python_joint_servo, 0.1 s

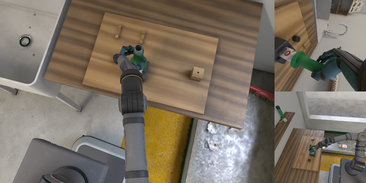R joints 96 60 98 120 -62 19 -66, 540 -78 200, 77 -27 -57, 33 94 0, 32, tips 13 16 105, 20 61 106, 5 61 106. Torso joints 539. Base. Camera 259 -181 961, 22 8 -97, 35 -94 0
arm.servo_j([1.671, 1.051, 1.707, 2.086, -1.077, 0.331, -1.148])
arm.gripper.move(0.032)
arm.move_thumb(0.013, 0.016, 0.105)
arm.move_index(0.020, 0.061, 0.106)
arm.move_middle(0.005, 0.061, 0.106)
torso.move(0.539)
base.move(0.000, 0.000, 0.000)

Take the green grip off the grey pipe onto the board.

arm.servo_j([1.668, 1.052, 1.704, 2.082, -1.078, 0.330, -1.149])
arm.gripper.move(0.014)
arm.move_thumb(0.013, 0.021, 0.105)
arm.move_index(0.020, 0.054, 0.106)
arm.move_middle(0.005, 0.055, 0.106)
